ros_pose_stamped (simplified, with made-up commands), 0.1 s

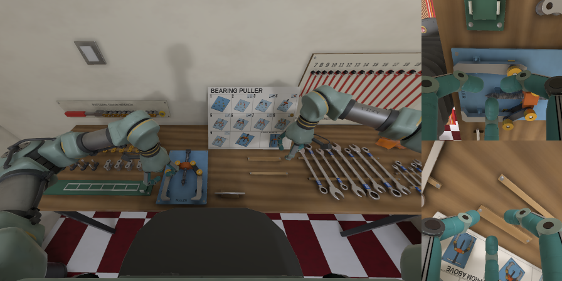R 491 -334 99, 0 1 -100, -11 99 1, 37, tips 0 -26 147, 23 13 147, -23 13 147. L 390 173 88, 0 1 -100, 87 50 1, 24, tips 0 21 133, 17 -10 133, -17 -10 133. Base. Head 0 46. Camera 119 -15 564, 69 1 -73, 0 -100 -1
right_pose: {position: {x: 0.4914, y: -0.3337, z: 0.0991}, orientation: {x: -0.055, y: 0.998, z: 0.005, w: 0.002}}
right_gripper: {position: 0.0370}
right_thumb: {thumb_x: 0.0000, thumb_y: -0.0263, thumb_z: 0.1467}
right_index: {index_x: 0.0233, index_y: 0.0132, index_z: 0.1468}
right_middle: {middle_x: -0.0230, middle_y: 0.0133, middle_z: 0.1468}
left_pose: {position: {x: 0.3904, y: 0.1726, z: 0.0878}, orientation: {x: -0.499, y: -0.866, z: -0.006, w: 0.002}}
left_gripper: {position: 0.0243}
left_thumb: {thumb_x: 0.0000, thumb_y: 0.0205, thumb_z: 0.1327}
left_index: {index_x: 0.0174, index_y: -0.0098, index_z: 0.1326}
left_middle: {middle_x: -0.0173, middle_y: -0.0100, middle_z: 0.1328}
base: {forward: 0.0000, left: 0.0000, turn_left: 0.000}
head: {pan: 0.000, tilt: 0.799}

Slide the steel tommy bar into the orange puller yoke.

right_pose: {position: {x: 0.4935, y: -0.3244, z: 0.1014}, orientation: {x: -0.056, y: 0.998, z: -0.002, w: 0.000}}
right_gripper: {position: 0.0373}
right_thumb: {thumb_x: 0.0000, thumb_y: -0.0264, thumb_z: 0.1467}
right_index: {index_x: 0.0233, index_y: 0.0137, index_z: 0.1470}
right_middle: {middle_x: -0.0229, middle_y: 0.0132, middle_z: 0.1469}
left_pose: {position: {x: 0.3919, y: 0.1815, z: 0.0850}, orientation: {x: -0.499, y: -0.867, z: 0.000, w: -0.001}}
left_gripper: {position: 0.0240}
left_thumb: {thumb_x: 0.0000, thumb_y: 0.0202, thumb_z: 0.1326}
left_index: {index_x: 0.0175, index_y: -0.0098, index_z: 0.1325}
left_middle: {middle_x: -0.0174, middle_y: -0.0099, middle_z: 0.1327}
base: {forward: 0.0005, left: 0.0022, turn_left: 0.003}
head: {pan: 0.002, tilt: 0.799}
